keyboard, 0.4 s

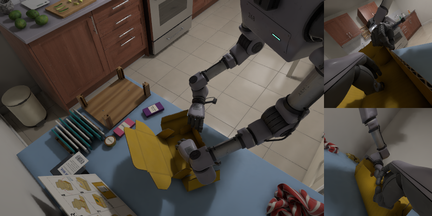R 121 901 573, -13 74 -66, -15 -67 -73, 0, tips 16 37 108, 22 56 109, 5 43 75, -11 40 66, -27 38 59. L 64 940 503, -15 91 39, 33 41 -85, 17, tips 16 -32 124, 22 -65 125, 5 -64 125, -12 -65 122, -32 -66 110. Base. Camera 963, -5 78 63, 100 6 0

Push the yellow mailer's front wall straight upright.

R> d3 r7 w2 index 0 1 1 L> z29 thumb -1 1 -1
